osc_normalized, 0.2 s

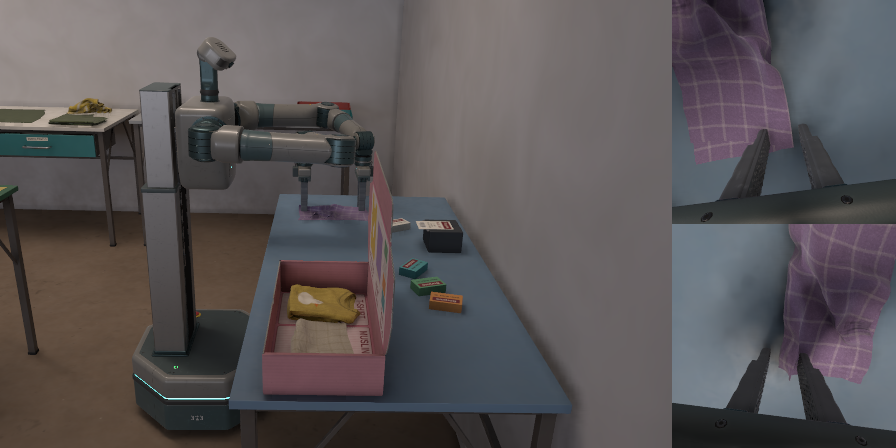R 390 61 17, 0 0 -100, 2 -100 0, 36. L 613 76 17, 0 -1 -100, -3 100 -1, 39. Base. Camera 405 -2135 752, 5 94 -34, 100 -4 3

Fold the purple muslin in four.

[0.000, 0.000, 0.000, 0.000, 0.000, 0.000, 0.43, 0.000, 0.000, 0.000, 0.000, 0.000, 0.000, 0.39, 0.000, 0.000, 0.000]
